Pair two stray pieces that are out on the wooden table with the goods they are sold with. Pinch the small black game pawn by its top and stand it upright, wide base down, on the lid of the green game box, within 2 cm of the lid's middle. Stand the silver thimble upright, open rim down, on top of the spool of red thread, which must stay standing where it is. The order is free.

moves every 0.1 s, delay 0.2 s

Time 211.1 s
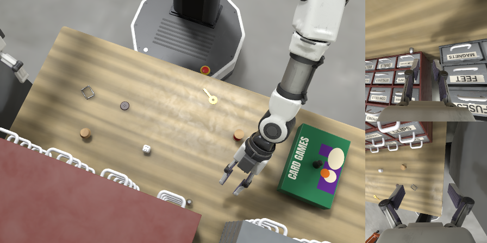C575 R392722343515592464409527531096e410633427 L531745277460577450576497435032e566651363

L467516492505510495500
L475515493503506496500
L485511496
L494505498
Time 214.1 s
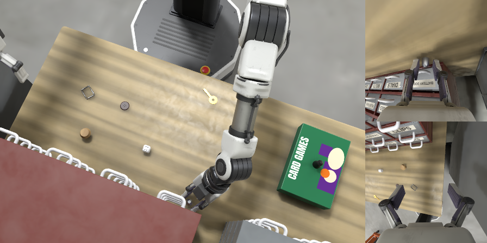C575 R392722343515592464409527531096e410633427 L507765268457585469559500419021e544682355

hold
hold
L500500502
hold
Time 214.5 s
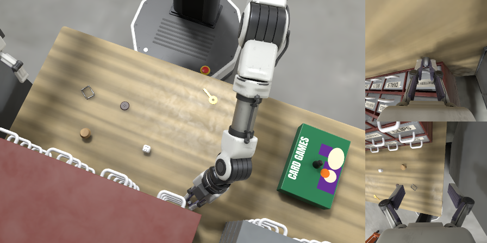C575 R392722343515592464409527531096e410633427 L507765268457585469559500419016e544682354

hold
L502494504
L505487506
L511476511499498500500
L517469518499495501500
L524467527500489501500
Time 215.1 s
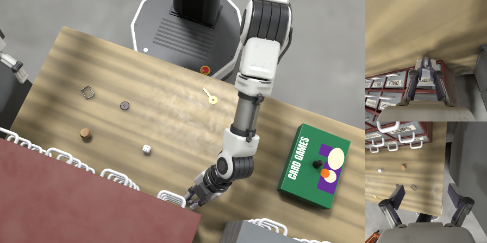C575 R392722342515592464409527531096e410633427 L509761270458585468560500420016e546675355

L528471535500485501500
L529477541500483500500
L530483544500482500500
L530488545501482500500
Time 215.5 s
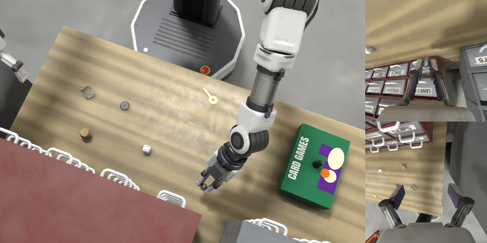C575 R392722343515592464409527531096e410633427 L518750280462584460572500430016e553657360

L530491547501482500500
L530494548501482500500
L529497548500482500500
L525503544500485499500
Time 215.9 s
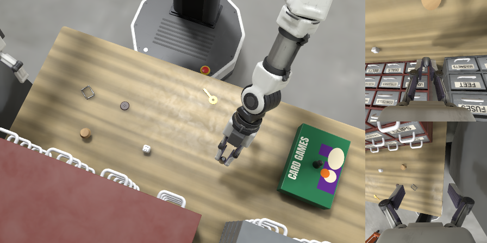C575 R392722343515592464409527531096e410633427 L532744300474583452588500453016e567637372

L521506538501488499500
L515509526502492499500
L509509515502496499500
L504507506502499499500
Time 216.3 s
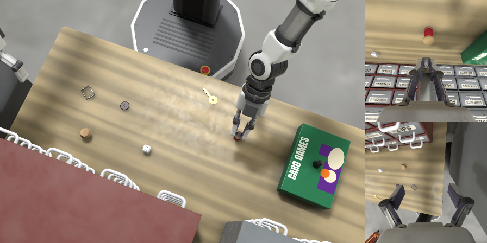C575 R392722343515592464409527531096e410633427 L540745314482583448594500467016e575633376

hold
hold
hold
L500504502
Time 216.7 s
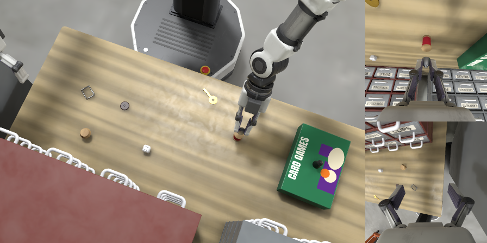C575 R392722343515592464409527531096e410634427 L542748316483585450595500469016e576634376

L500509502
L500513502
L501514502
L501512502
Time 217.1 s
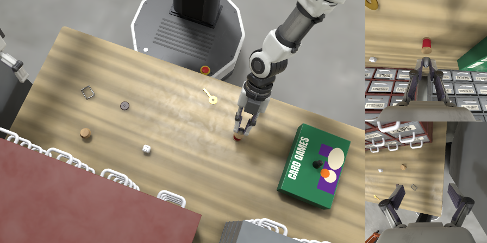C575 R392722343515592464409527531096e410633427 L542751316483585450595500469016e576636374

L500509502
L500505501
L500503501
hold
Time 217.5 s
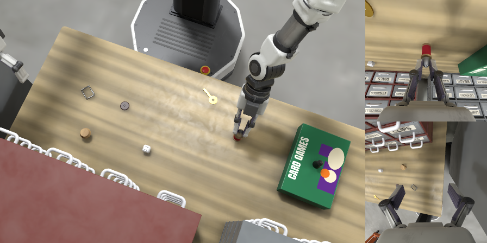C575 R392722343515592464409527531096e410633427 L542755316483585450595500469016e575639372

hold
L500500502500500500524
hold
L500500501
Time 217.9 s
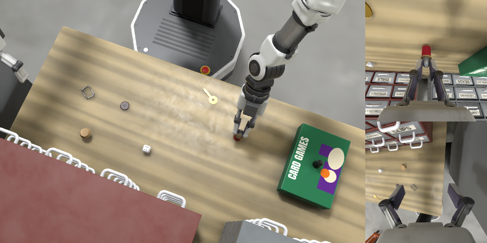C575 R392722343515592464409527531096e410633427 L542755316483585449595500469016e574639372

hold
L500498501
L500493502
L500485502
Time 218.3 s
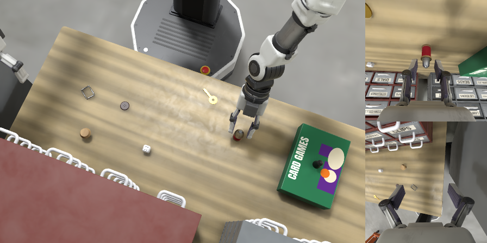C575 R392722343515592464409527531096e410633427 L542756316483585449595500469040e574639371

L501475503
L502466507
L505462517
L508463527
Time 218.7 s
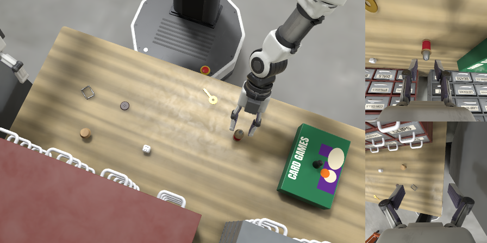C575 R392722343515592464409527531096e410633427 L542747317483585449595500469040e578633377

L510471532
L510479532
L508488525
L505494517
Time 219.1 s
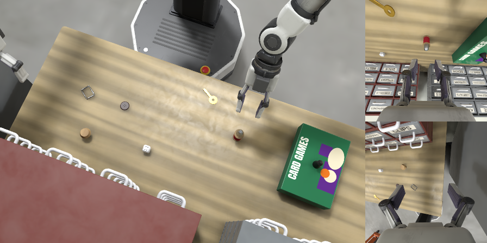C575 R392722343515592464409527531096e410633427 L546735329483584449595500469040e591626389

L502498509
hold
L500499502
hold
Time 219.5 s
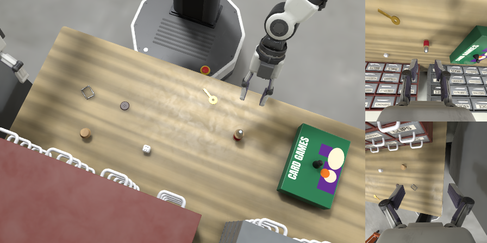C575 R392722343515592464409527531096e410634426 L547733333483585449595500469040e595626392

hold
hold
hold
hold
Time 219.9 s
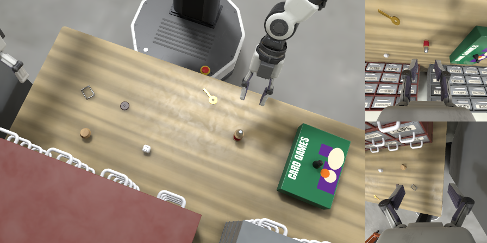C575 R392722343515592464409527531096e410634427 L547733333483585449595500469040e595626392

hold
hold
hold
hold
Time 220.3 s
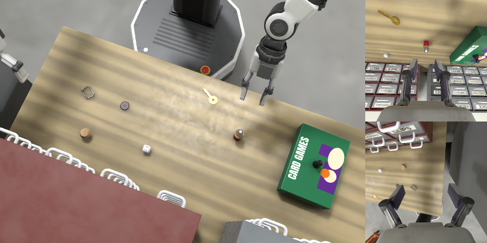C575 R392722343515592464409527531096e410634427 L547733333483585449595500469040e595626392

hold
hold
hold
hold
